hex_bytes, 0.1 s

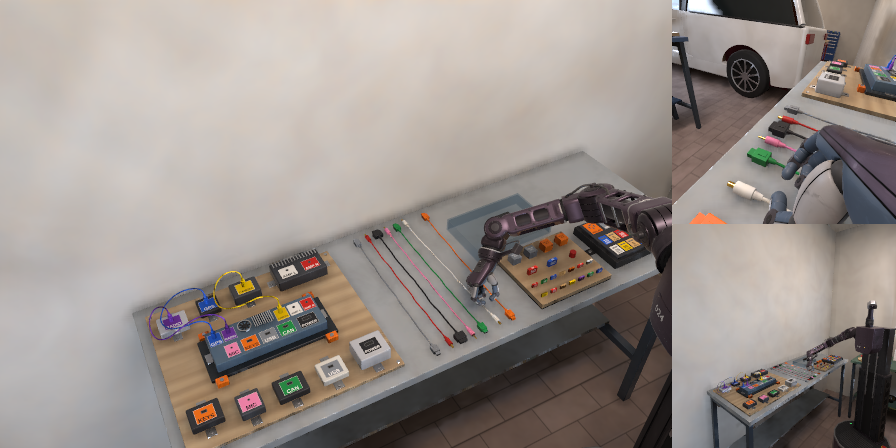R 337 1279 1123, 25 84 -48, -88 -1 -47, 6, tips 14 26 91, 15 53 92, 5 36 62, -8 34 55, -18 32 50. Base. Camera 1311, -4 65 75, 100 6 0

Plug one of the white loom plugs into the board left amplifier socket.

80A7F98607FC7D87FAE58800800800800800800800800800800800800800800800800800800
